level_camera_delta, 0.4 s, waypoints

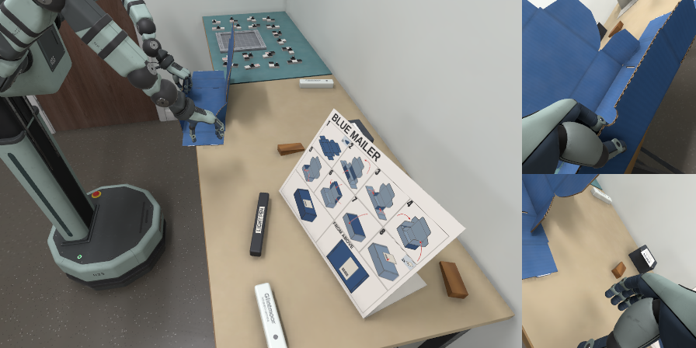R -164 603 759, -1 100 -2, 91 1 42, 62, tips 12 2 104, 18 77 105, 3 77 105, -10 77 103. L -309 685 1159, 9 100 -2, -98 9 20, 0, tips 15 -33 104, 18 -43 106, 2 -40 104, -10 -37 101. Base. Camera 1511, 1 71 70, 100 -1 0

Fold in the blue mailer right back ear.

R500500500500500500501t500500500i500500500m500500500r500500500 L503500444501490500500t503467480i498524487m502507496r501502498 B500500500
